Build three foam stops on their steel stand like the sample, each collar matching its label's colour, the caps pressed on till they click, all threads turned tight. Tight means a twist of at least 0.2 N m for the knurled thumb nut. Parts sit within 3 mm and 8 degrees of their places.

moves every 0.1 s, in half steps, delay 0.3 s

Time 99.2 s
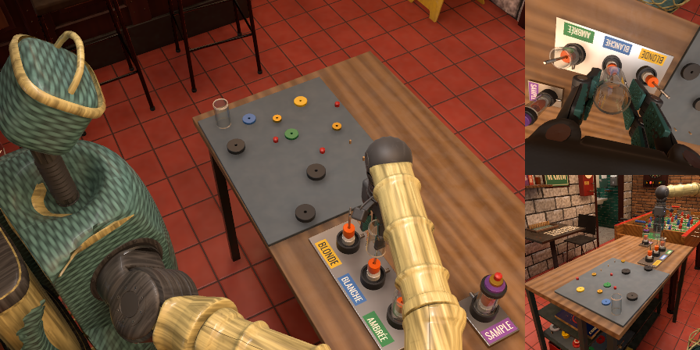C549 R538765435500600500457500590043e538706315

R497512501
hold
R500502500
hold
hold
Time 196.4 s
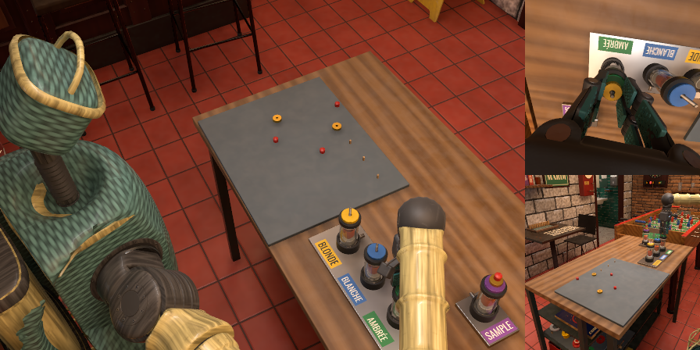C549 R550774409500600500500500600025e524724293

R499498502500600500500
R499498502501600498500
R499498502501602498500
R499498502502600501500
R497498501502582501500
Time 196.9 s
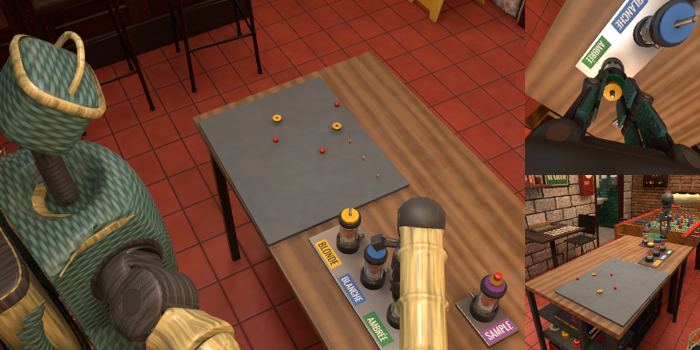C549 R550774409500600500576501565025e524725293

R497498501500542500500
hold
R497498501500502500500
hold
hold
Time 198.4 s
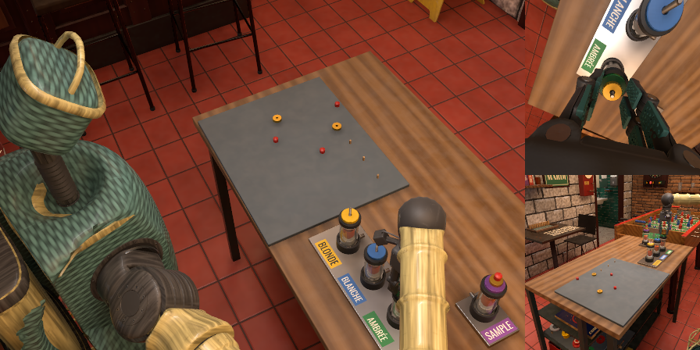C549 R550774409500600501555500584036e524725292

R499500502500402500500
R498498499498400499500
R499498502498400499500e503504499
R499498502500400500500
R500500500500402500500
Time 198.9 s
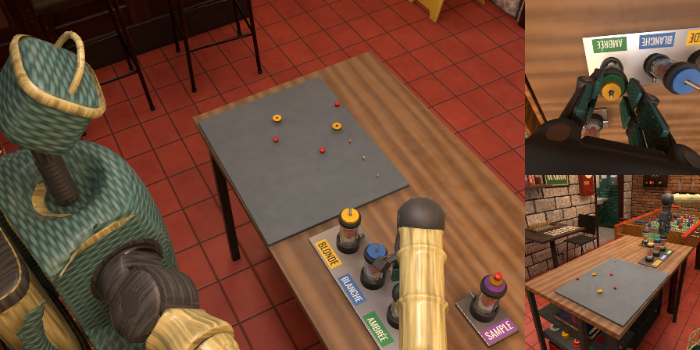C549 R550774409500600500474500597036e524724292

R500498500500402500500
R497500501500402500500
R497500501500402500500
R499500502500400500500
R499498502501400498500
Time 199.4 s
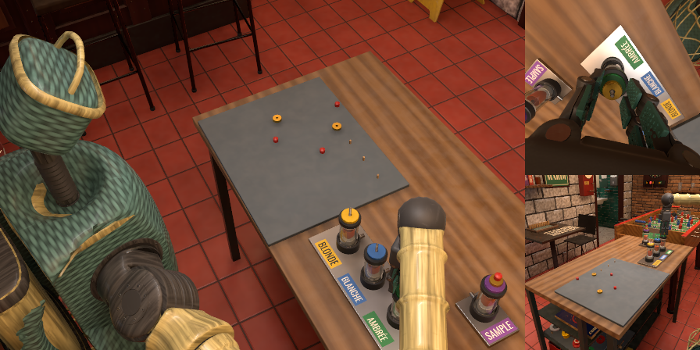C549 R550774409500600500407500536036e524725292

R499498502501402498500
R498500499498402499500
R498500499498400499500
R499498502500400500500
R499498502500402500500
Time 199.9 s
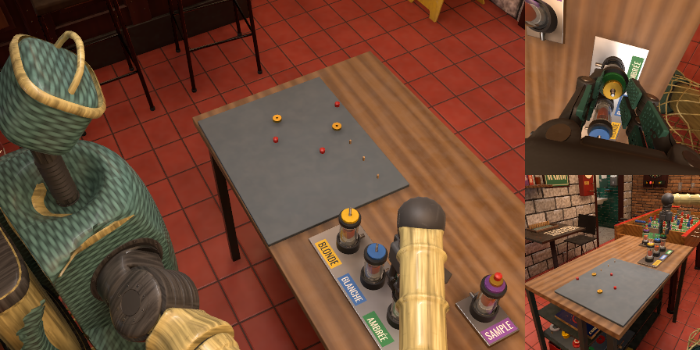C549 R550774409500600500416500446036e524725292

R499498502500400500500
R497500501500402500500e501508498
R498500499500402500500
R500500500500400500500
R499498502501402498500
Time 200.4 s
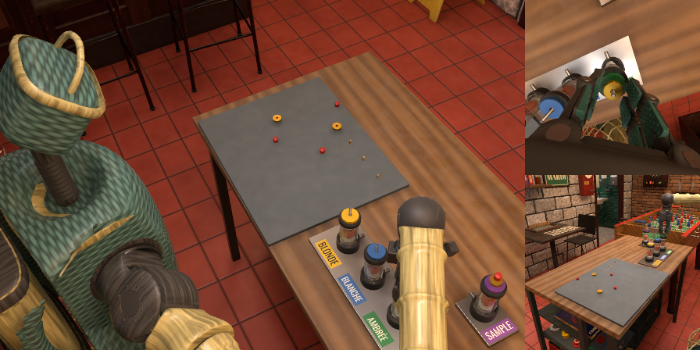C549 R550774409500600500495500400036e524725293

R499500502501402498500
R498500499500400500500
R500498500500412500500
R499498502500452500500
hold
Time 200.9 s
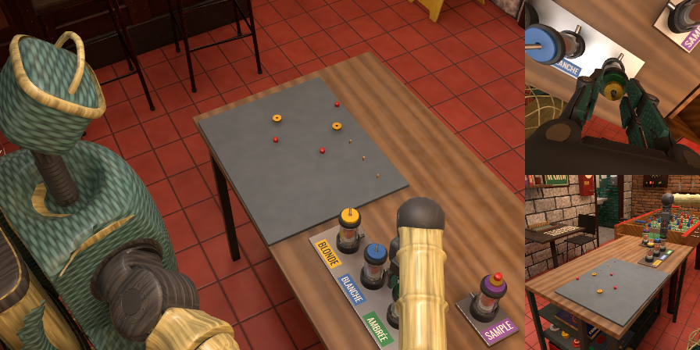C549 R550774409500600500583500445036e524725292

hold
R500498500500500500480
hold
R499500502
hold
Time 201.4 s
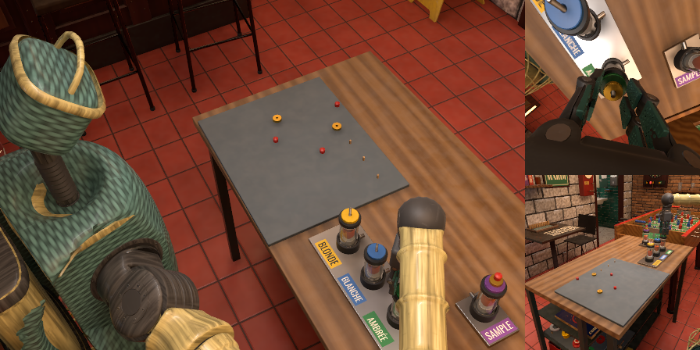C549 R550774409500600500593500464036e524725292

R497500501498512499500
R497500501500550500500
R497500501500586500500
R497500501500600500500
R497500503500602500500
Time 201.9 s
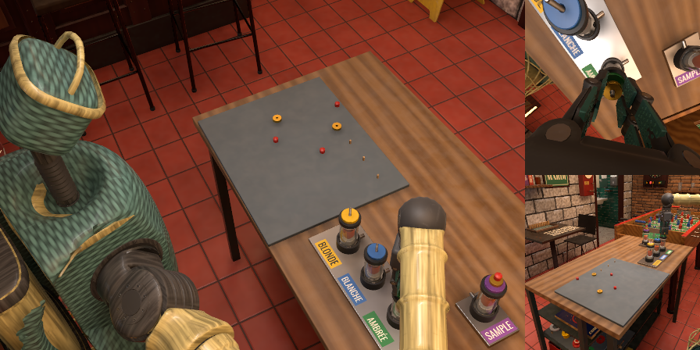C549 R550774409500600500590500456025e524725292

R497500503500600500500
R497500501500600500500
R497500501500600500500
R497500503500600500500
R497500503500600500500
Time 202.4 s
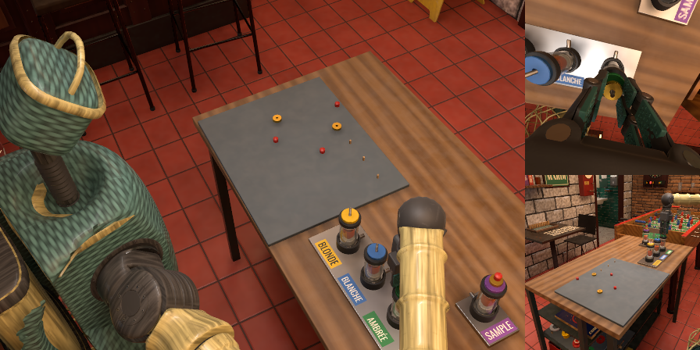C549 R550774409500600500508500400024e524725292

R497500503502600501500
R497500503502600501500e501510498
R497500501500600500500
R497500503500602500500
R497500503500602500500
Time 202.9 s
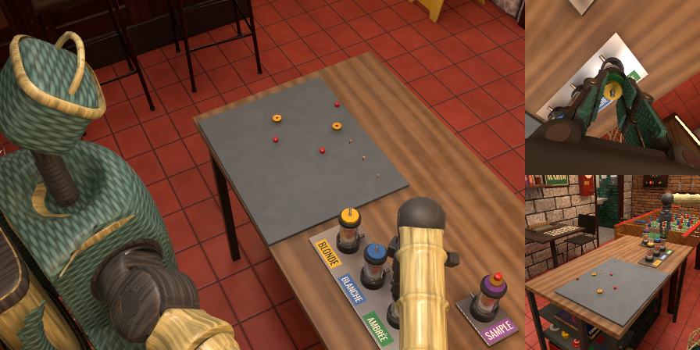C549 R550774409500600500431500428024e524725292

R497500503502602501500
R497500503502600501500
R497500503500600500500
R497500503500600500500
R497500503500600500500
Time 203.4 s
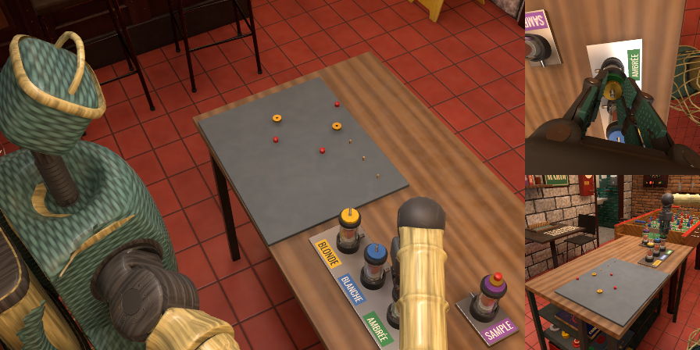C549 R550774409500600500403500524024e524725292

R497500503502600501500
R497500503502600501500
R497500503500600500500
R497500503500600500500
R497500503502598501500
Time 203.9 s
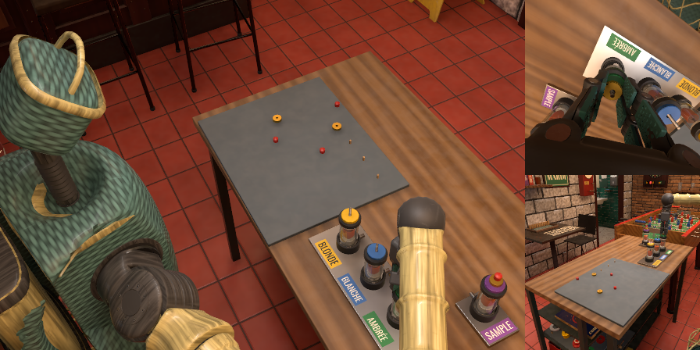C549 R550774409500600500464500593024e524725292

R497500503502600501500
R497500501502600501500
R497500503502600501500
R497500503502600501500
R497500503502600501500
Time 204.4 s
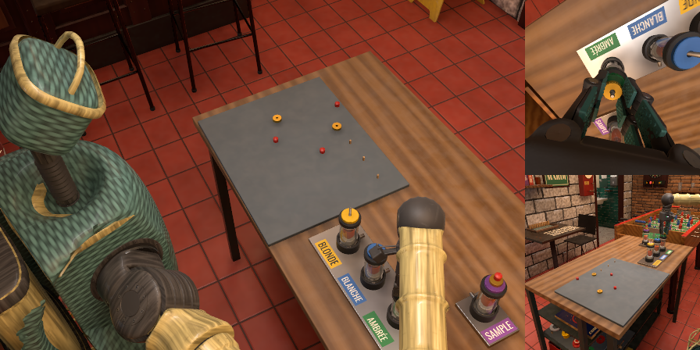C549 R550774409500600500546500589024e524724292

R497500503500600500500e503508499
R497500501500582500500
R497500501502546501500
hold
hold
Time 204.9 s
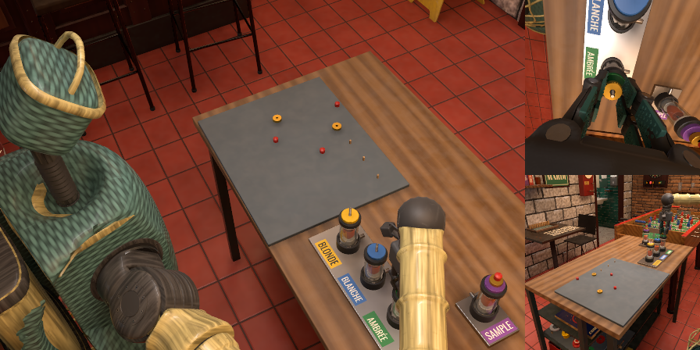C549 R550774409500600500598500517024e524725293

R497500503500492500511
R497500503500478500500
R497500503500446500500
R499498502500416500500
R500498500500402500500
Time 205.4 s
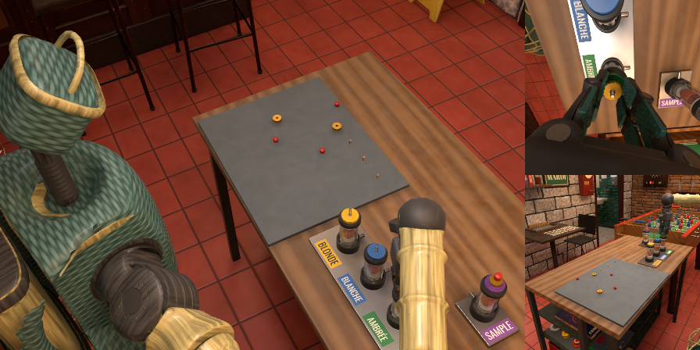C549 R550774409500600500600500508029e524725292

R500500500500402500500
R500500500500400500500
R499500502498400499500
R499498502499402497500
R497498501500402500500
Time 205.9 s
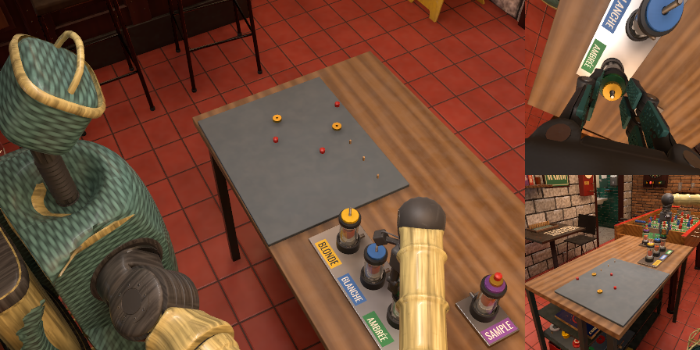C549 R550774409500600500563500578036e524725292

R498498499500400500500
R500500500500400500500
R499500502500402500500
R499500502500402500500
R497500501500402500500
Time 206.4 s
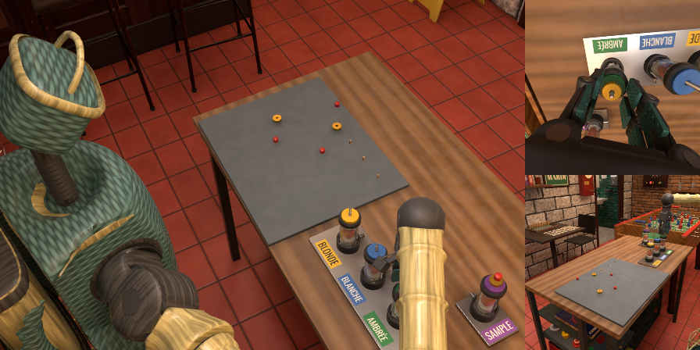C549 R550774409500600500465500594036e524725292

R498498499498400499500
R500498500499402497500
R499498502501400498500
R499500502500400500500
R499500502500400500500
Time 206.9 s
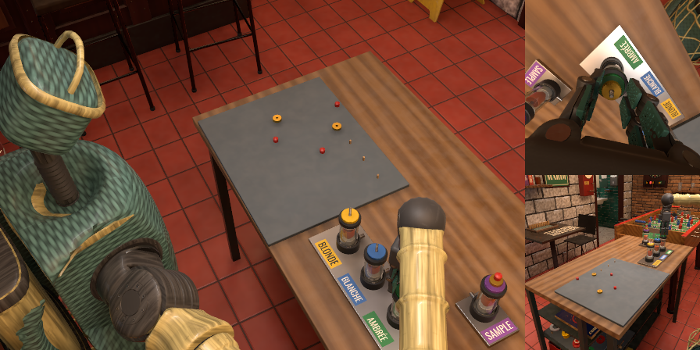C549 R550774409500600500407500536036e524725292

R499498502500402500500e502506501
R498498499500402500500
R498500499500402500500
R499500502500402500500
R499500502498400499500
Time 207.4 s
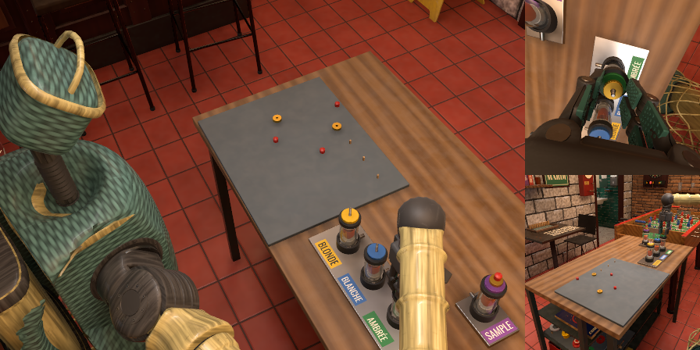C549 R550774409500600500422500438036e524725292

R497500501499400497500
R497498501501400498500
R500498500500402500500
R500498500500402500500
R499500502500402500500
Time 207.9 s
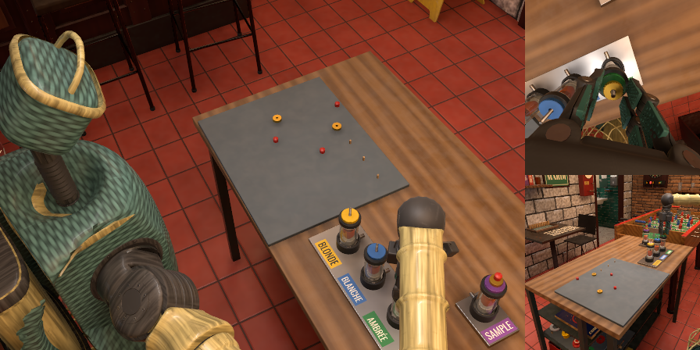C549 R550774409500600500495500400036e524725292

R497500501500400500500
R497500501500400500500
R500498500500414500500
R500498500498452499500
hold
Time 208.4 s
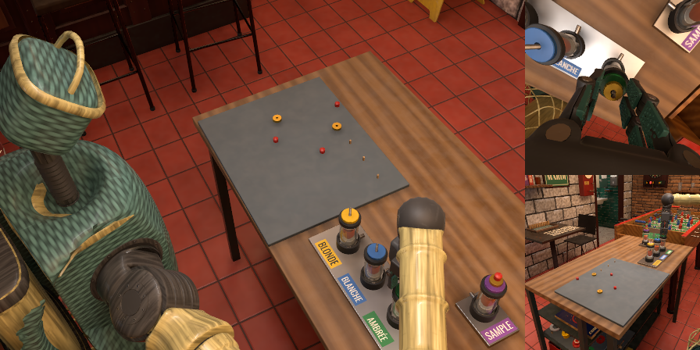C549 R550774409500600500578500437036e524725292

R499500502500498500500
R499500502500500500480
hold
hold
hold
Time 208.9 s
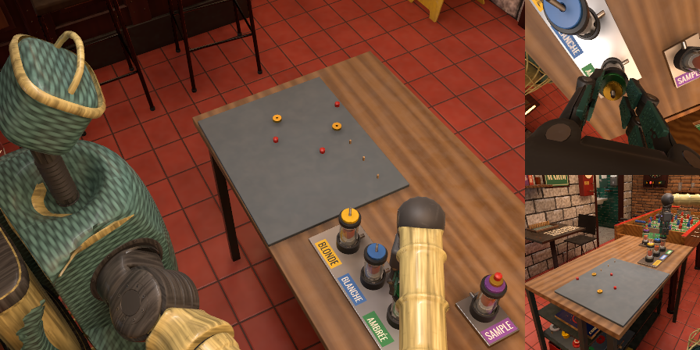C549 R550774409500600500593500464034e524725293

R497498501500512500500
R497498501500550500500
R497498501500586500500
R497498503500600500500
R497498503502600501500e501510498
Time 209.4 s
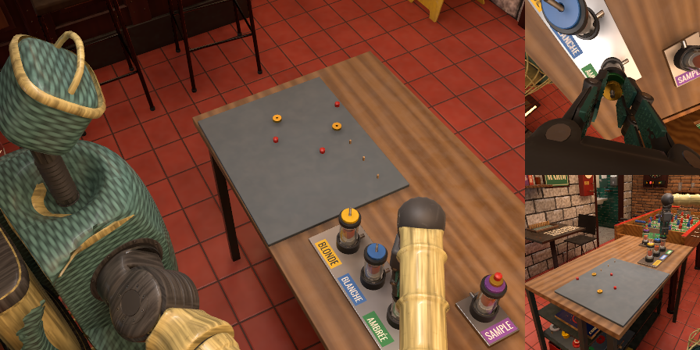C549 R550774409500600500586500449024e524725293

R497498503502600501500
R497498501500600500500
R497498503500600500500
R497498503500602500500
R497498503500600500500
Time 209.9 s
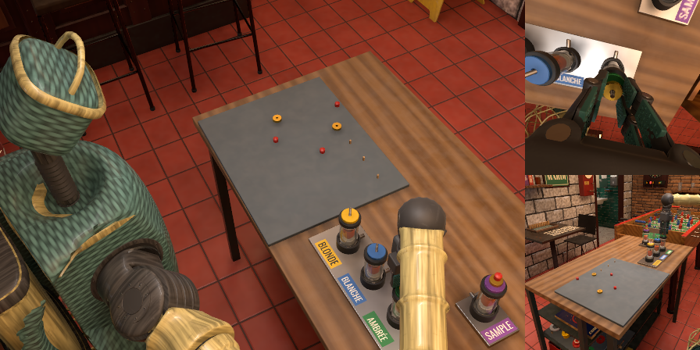C549 R550774409500600500509500400024e524726293

R497498503500600500500
R497498503500602500500
R497498503500602500500
R497498503500598500500
R497498503500600500500
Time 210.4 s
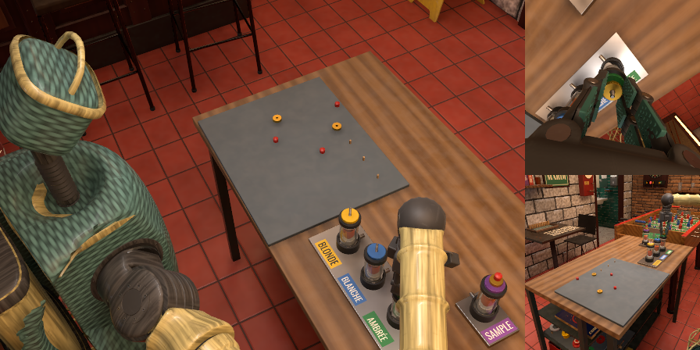C549 R550774409500600500430500428024e524725293

R497498503500600500500
R497498503500600500500
R497498503501600498500
R497498503501602498500
R497498503502600501500
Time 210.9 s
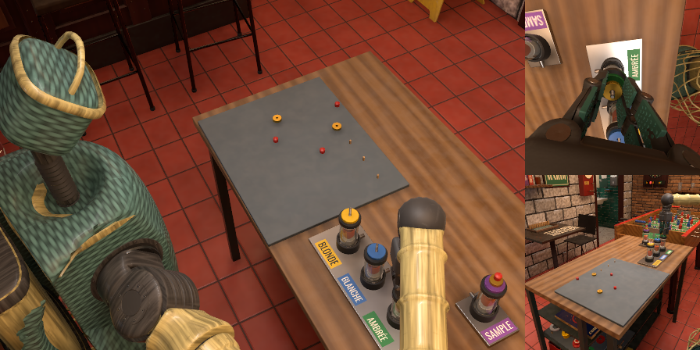C549 R550774409500600500403500524024e524725293

R497498503502600501500
R497498503502602501500
R497498503502600501500
R497498503502600501500
R497498503502600501500e502508501
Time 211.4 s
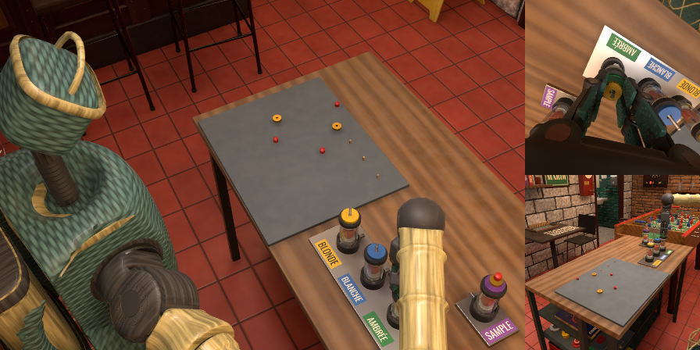C549 R550774409500600500455500589024e524725292

R497498503502600501500
R497498503502600501500
R497498501502602501500
R497498501502600501500
R497498503500600500500
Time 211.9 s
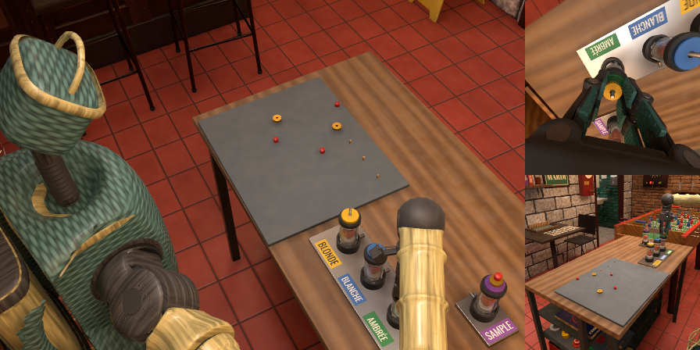C549 R550774409500600500547500589024e524725293

R497498503500600500500
R497498503500580500500
R497498501500542500500
hold
hold
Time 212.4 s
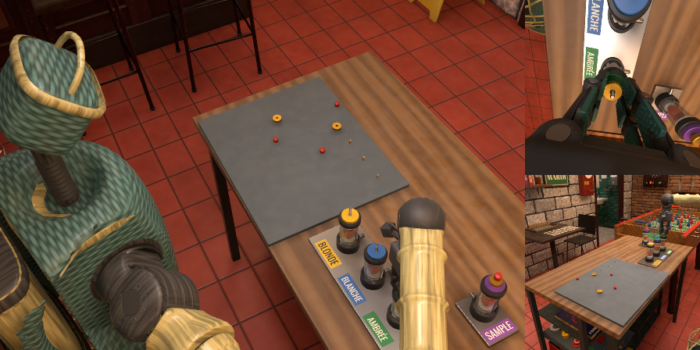C549 R550774409500600500599500515024e524725293

R497498503500492500511
R497498503500478500500
R497498501500446500500
R500498500500418500500
R500500500500404500500
